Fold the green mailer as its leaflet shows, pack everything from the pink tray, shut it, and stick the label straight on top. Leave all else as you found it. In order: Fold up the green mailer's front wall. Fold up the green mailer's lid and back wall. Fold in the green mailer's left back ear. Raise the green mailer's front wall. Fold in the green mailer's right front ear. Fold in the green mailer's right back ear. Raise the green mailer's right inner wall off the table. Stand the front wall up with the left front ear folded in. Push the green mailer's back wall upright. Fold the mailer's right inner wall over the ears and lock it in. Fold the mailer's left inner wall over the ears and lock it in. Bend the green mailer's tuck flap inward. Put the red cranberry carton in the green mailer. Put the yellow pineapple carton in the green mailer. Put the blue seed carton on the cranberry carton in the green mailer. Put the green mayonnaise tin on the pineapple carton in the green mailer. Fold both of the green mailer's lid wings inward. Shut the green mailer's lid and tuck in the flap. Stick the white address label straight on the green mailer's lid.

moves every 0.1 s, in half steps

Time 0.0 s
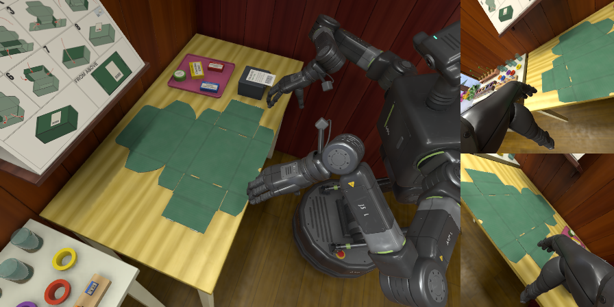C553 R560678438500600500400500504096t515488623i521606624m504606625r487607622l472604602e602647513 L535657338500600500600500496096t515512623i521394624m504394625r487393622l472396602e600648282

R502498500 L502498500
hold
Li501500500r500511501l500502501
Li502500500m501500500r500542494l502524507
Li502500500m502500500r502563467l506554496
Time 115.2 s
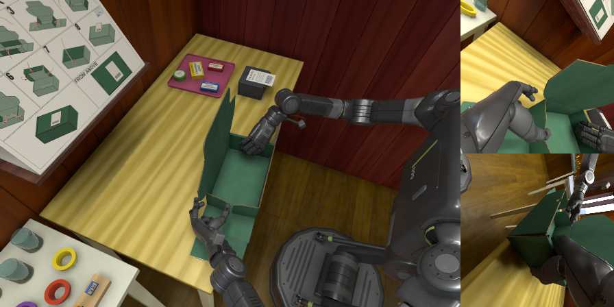C553 R527704408450584522471507404009t515537624i521561625m504561624r488560621l473560609e629676429 L496690343530527591594476476077t515496624i523396625m506413625r490459566l479461559e544652228

R502426502t500487500i500510501m500508501r500509500l500508500 L515486457487504533500t500496500i500501500m500504500
R502416500t500489500i500508501l500509500 L522486470485506535500t500491500i500507502m500502500r500500499
R500422496498500498500i500503500l499506500 L526488476485506533500t500499500i500501500m500502500e488428479
R497438490496502494500i500499500l499504500 L524490478488506529500t500497500i500505500m500505500e483420485
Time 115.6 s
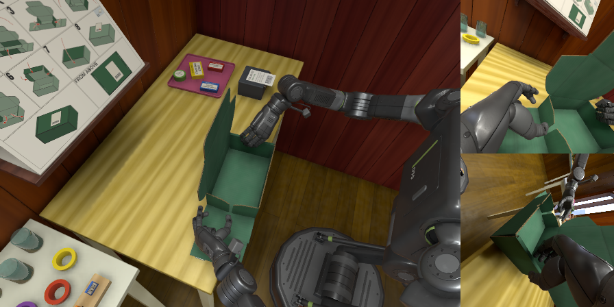C553 R527690408450584522471508404029t514525624i521571625m504569625r488569621l473569609e625671433 L498689334526542587596495473060t515485624i523400626m506420625r490459566l479461559e546642221

R493450481493506491500 L518490477488504527500t500498500i500509499m500505500e491436487
R487466465489510485500 L520492477486504529500i500510499
R480482448484514477500 L524492474486504531500t500498500i501510500
R477494438480516472500 L526492472485504533500t500498500i501512500
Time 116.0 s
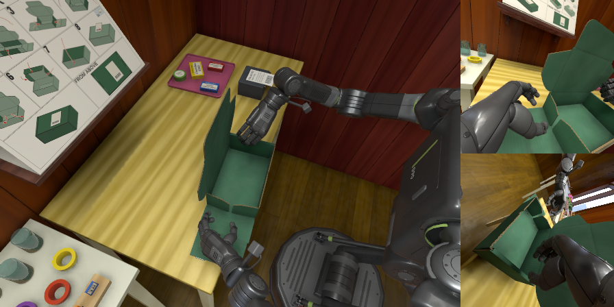C553 R524681401461590518466504406030t514524624i521569625m504569625r488569621l472572609e616668430 L502687328517556581594515470049t515483624i523411625m506425625r490459566l479461559e545631218

R477498438478518470500 L526492470483506535500i500513500
R477498438478518470500 L526490472483506537500i500503500m500501500
R477500438480518472500 L528490474483506535500t501487498i499503500m500507499r500500499l500500499
R478518442482518475500 L530492474483506535500t500499500i500503500m500499500r500500501l500500501
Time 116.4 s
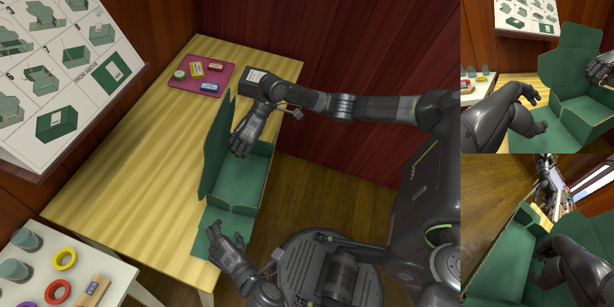C553 R520681387483598507454499411030t514524624i521569625m504569625r488569621l472572609e604666422 L507687322504568573587534464039t515478624i524421625m506428625r490459565l479461559e550627213

R480540450484516477500 L528492474483506535500t500503500m500498500l500500501
R487562467487510483500 L528494476485506535500i500503500
R497576486 L528498480485506535500
R502584498 L529502482485506535500
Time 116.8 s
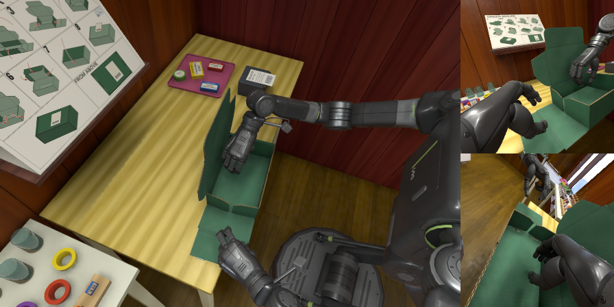C553 R517693379496600500447498415030t514524624i521569625m504569625r488569621l472572609e601669416 L512686316489575565575549456041t515481624i524426625m506426625r490459567l479461560e555625209

R504584502 L529506484483506535500
R502570500 L531510488483506535500
R502550500 L531516492485506535500
R500526500 L530520496485506535500
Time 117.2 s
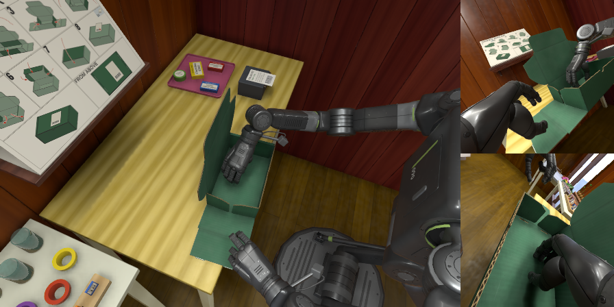C553 R517706379495600500447497415030t515524624i521569625m504569625r488569621l472572609e604673413 L517689313472577557559561447041t515481624i523426625m506426625r490459567l479461560e557625208

L532524499485506533500
R502520502 L530526500483504533500
Rt501501501i500499500 L526526500483504533500
Rt501505500i500497500m500498500 L518520501488504525500
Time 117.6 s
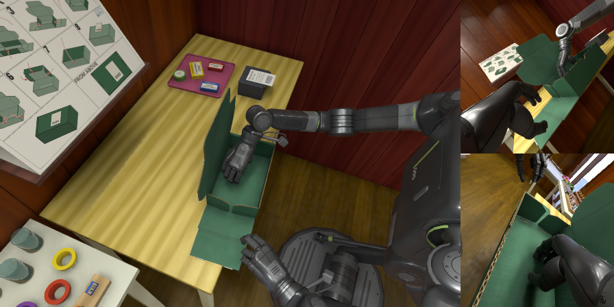C553 R517707379495600501447498415031t515523624i521569625m504569625r488569621l472572609e604673413 L523694312455574550541567438041t515481624i523426625m506426625r490459567l479461560e555628210

Rt501507499i500496499m500498499
hold
Rt501505500i500499500
Rt500499501i500504501m500502501 L498498502
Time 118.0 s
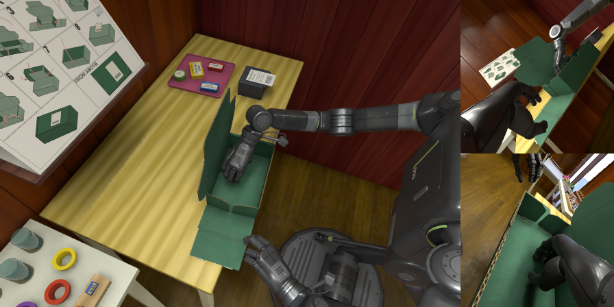C553 R517707379495600501447498415026t515525623i521566625m504567624r488569621l472572609e604673413 L524695312452573549537567436041t515481624i523426625m506426625r490459567l479461560e554629210

R502520500
L500508504
Rt500500501i500502500 L500534504500498500500
Ri500502500 L500558506e468530530
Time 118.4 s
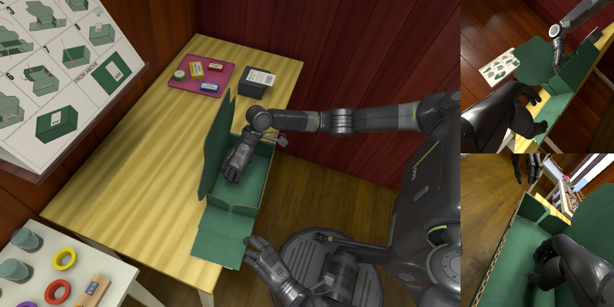C553 R517707379495600501447498415030t515524624i521569625m504569626r488569621l472572609e604673413 L524698311452573548537567436041t515481624i523426625m506426625r490459567l479461560e553630212

L498566504e465534535
Ri501500500 L490554505
Ri500499500 L475532510
L463512515
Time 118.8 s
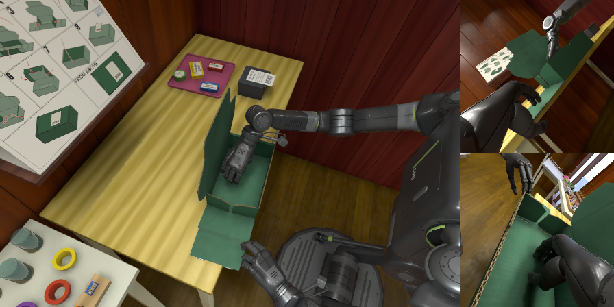C553 R517706379495600501447498415031t515523624i521570625m504569626r488569621l472572609e603673413 L522709312451573549538567436041t515481624i523426625m506426625r490459567l479461560e547636218

Rt501501501 L457502517498498500500
L459488515
L471456514500500500500
L483428513500502502500
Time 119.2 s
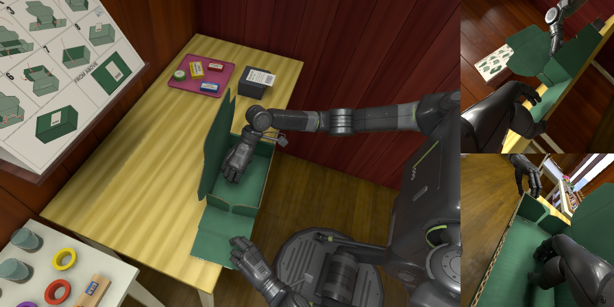C553 R517706379495600501447498415030t515524625i521569625m504569626r488569621l472572609e603673413 L514706315451573548538567436041t516482624i523426625m506426625r490459567l479461560e546635218

Rt500501500 L495412518502504504500t499499500
Rt500501500 L502414526502504504500
L507418537502506504500t498497500
L512424547502506504500t498496500
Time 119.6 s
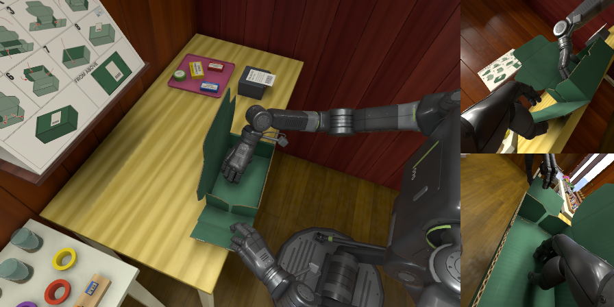C553 R517706379495600501447498415030t514524624i521569625m504569626r488569621l472572609e603673413 L514691318451572550535568436043t516483624i523426625m506426625r490459567l479461560e549629214

L516432557502506504500
Rt501501500 L519442564504506504500t499496500e470498528
L520452572504506504500
L524462578502504504500t500496500
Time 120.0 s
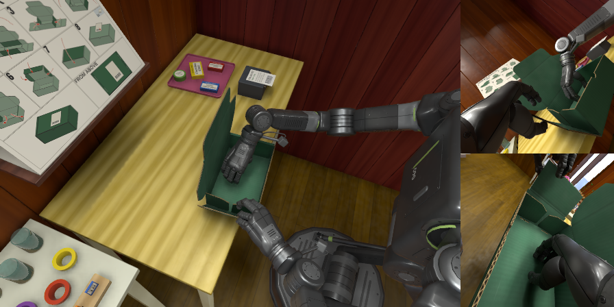C553 R517706379495600501447498415029t515524624i521569625m504569626r488569621l472572609e604673413 L519676332451569553529571436041t514482625i523426625m506426625r490459567l479461560e544629219

L526476580502504504500t500496500
L524486578
Rt501501501 L520496572
L514500549
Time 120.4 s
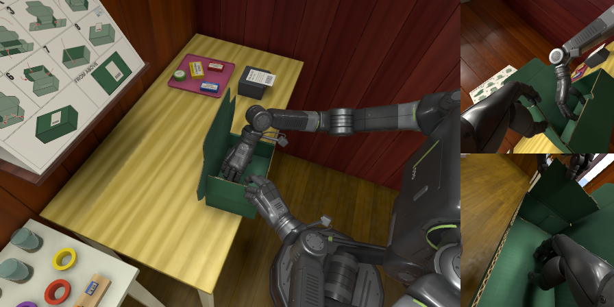C553 R517707379495600501447498415029t515524624i521569625m504569626r488569621l472572609e603673413 L523673346450567555527572436040t514481625i523426625m506426625r490459567l479461560e533633233

L494500494t503495499
Rt501501501 L478502444t506494499
L472512420500498498500t505495499
Rt501500500 L474526420498498496500t501501500
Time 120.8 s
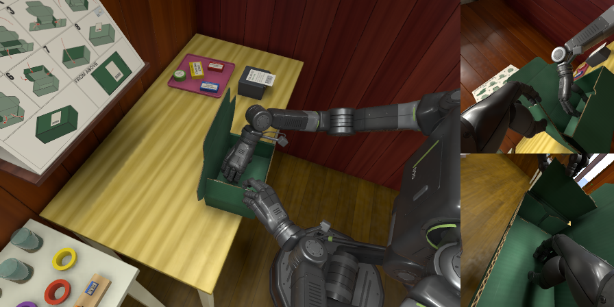C553 R517706379495600501447498415029t515525625i521569625m504569626r488569621l472572609e603673413 L521673340450567555527572436038t516477624i523426625m506423625r490459567l479461560e538631225

L472536426496496494500t499503500
L473542436496496494500m500505500
L478540450496496496500t500503501m500501500
L487540461496496496500
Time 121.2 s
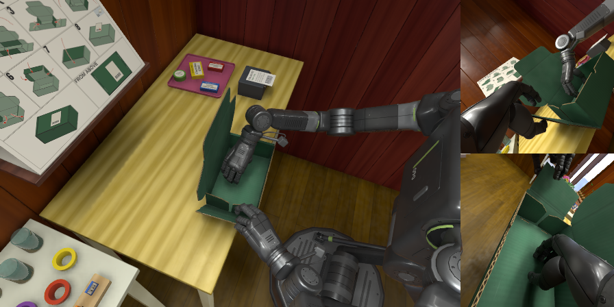C553 R517706379495600501447498415030t515524624i521569625m504569626r488569621l472572609e603673413 L517680326451569552531570436040t515481624i523426625m506426625r490459567l479461560e548629215

L493540463t500500501
L505538464498496498500t500499500
L531530464
L557520464
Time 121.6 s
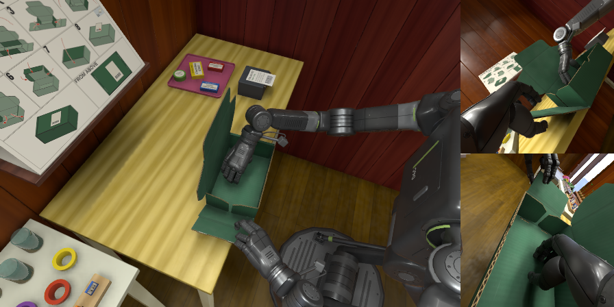C553 R517706379495600501447498415030t515524624i521569625m504569626r488569621l472572609e603673413 L519688318451571551533569436040t515481625i523426625m506426625r490459567l479461560e551629212

L572514454
L568512451
L540506471
L513502493500500498500
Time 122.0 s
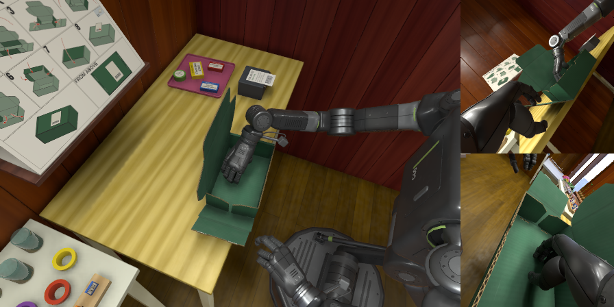C553 R517706379495600501447498415030t514524624i521569625m504569626r488569621l472572609e603673413 L532690309450570550533569436040t515481625i523426625m506426625r490459567l479461560e558626207

L498500504
Rt503500501
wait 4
Rt502500500
hold
hold
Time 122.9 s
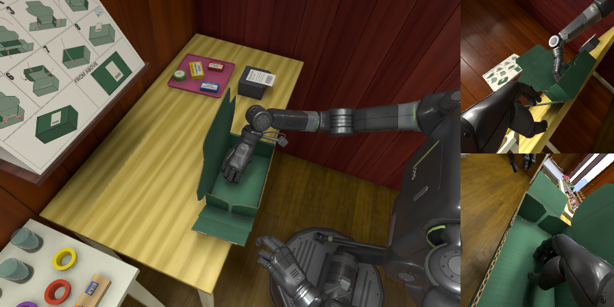C553 R517706379495600501447498415030t515524624i521569625m504569626r488569621l472572609e603673413 L531690309451571551534569436040t515481625i523426625m506426625r490459567l479461560e558626207

Le506502498
hold
hold
Le504500500
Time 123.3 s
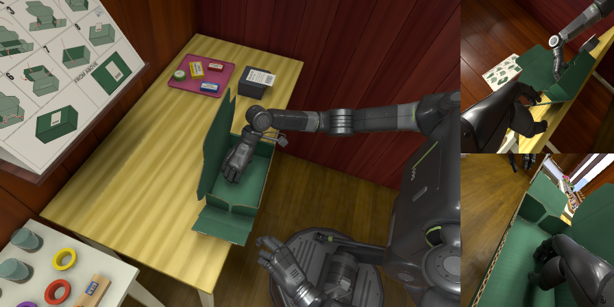C553 R517707379495600501447498415030t515524624i521569625m504569626r488569621l472572609e603673413 L531690309451571550534569436040t515481625i523426625m506426625r490459567l479461560e559626207

Re508508497 Le508506497
hold
hold
hold
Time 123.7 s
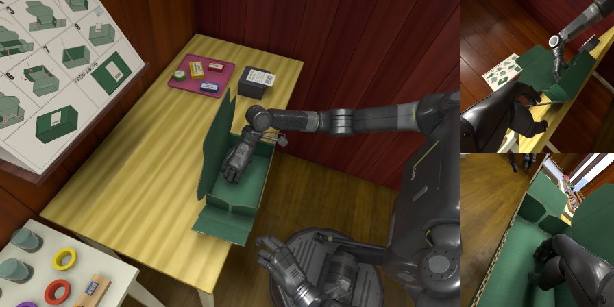C553 R517707379495600501447498415030t515524624i521569625m504569626r488569621l472572609e603673413 L532690309451571550534569436040t515481625i523426625m506426625r490459567l479461560e560627206

Le504502498
Rt503500501
Le508506497
hold
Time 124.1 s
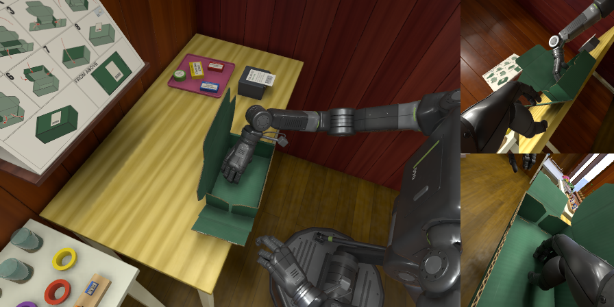C553 R517706379495600501447498415030t515524624i521569625m504569626r488569621l472572609e603673413 L531690310451571551534569436040t515481625i523426625m506426625r490459567l479461560e561627206

Le508506497
hold
Le510508495
Rt502500501
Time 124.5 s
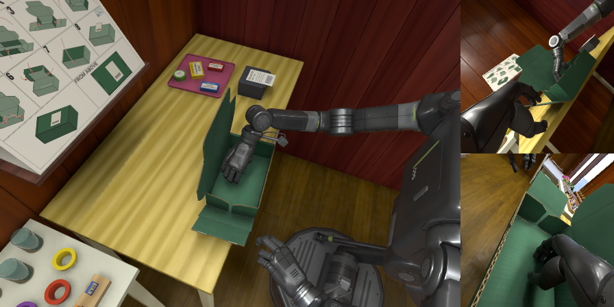C553 R517706379495600501447498415030t515524624i521569625m504569626r488569621l472572609e603673413 L531690310451571551534569436040t515481625i523426625m506426625r490459567l479461560e562628205

Le515510493
Le516512495
Le523514490
Le527518490
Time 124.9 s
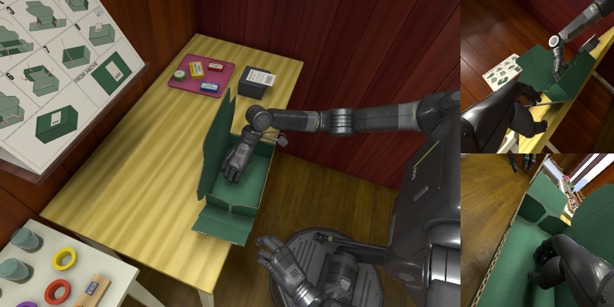C553 R517706379495600501447498415029t515524625i521569625m504569626r488569621l472572609e603673413 L531690309451571551534569436040t515481625i523426625m506426625r490459567l479461560e566631204

Le537526489
Le549534486
Le561544487
Rt502500500 Le569550489
